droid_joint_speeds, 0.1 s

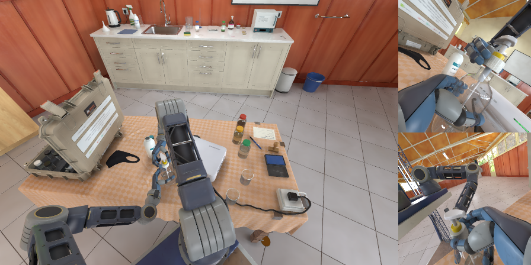R joints 20 70 3 75 22 104 -86, 567 -198 169, -93 6 -36, 8 100 -3, 30, tips 12 18 105, 20 61 105, 5 61 105, -8 36 48. L joints 20 104 44 119 -47 -68 26, 563 -204 81, 7 -99 -10, -100 -7 -1, 58, tips 13 -2 104, 18 -73 105, 3 -74 105, -11 -75 102. Torso joints 597. Camera 125 -51 829, 54 -44 -72, -63 -77 0

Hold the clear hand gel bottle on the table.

[0.00, 0.02, 0.00, 0.00, 0.00, -0.01, -0.01, 0.81, 0.000, 0.000, 0.000, 0.000, 0.000, 0.000, 0.000, 0.000, 0.000, 0.000, 0.000, 0.000, 0.00, 0.00, 0.00, 0.00, 0.00, 0.00, 0.00, 0.46, 0.000, 0.000, 0.000, 0.000, 0.000, 0.000, 0.000, 0.000, 0.000, 0.000, 0.000, 0.000, 0.000]
